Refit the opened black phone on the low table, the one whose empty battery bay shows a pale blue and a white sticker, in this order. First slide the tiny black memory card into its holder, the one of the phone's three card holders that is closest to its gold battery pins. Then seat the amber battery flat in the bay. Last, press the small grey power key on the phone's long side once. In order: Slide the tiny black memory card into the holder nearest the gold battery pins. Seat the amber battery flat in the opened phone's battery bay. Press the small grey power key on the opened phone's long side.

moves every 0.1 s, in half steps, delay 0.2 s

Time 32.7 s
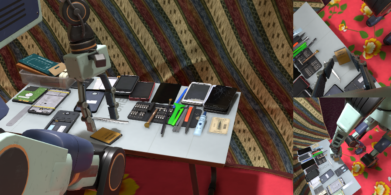C529 R467646491523596482438500421066e412501499

hold
hold
hold
R499510502500498500500
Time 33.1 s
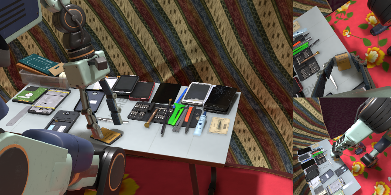C529 R468649490528594481443500418066e407506498

R498520506498496499500
R499522504
R500514503
R500506500
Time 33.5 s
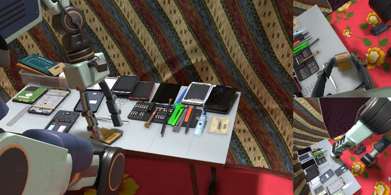C529 R468651490529594480444500417067e405510497

hold
hold
hold
R502500501500500500483
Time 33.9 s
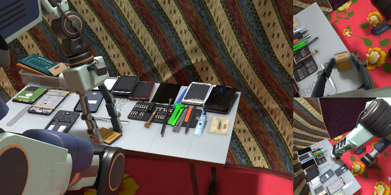C529 R468653490529594480444500417067e405511497

hold
hold
hold
hold
hold
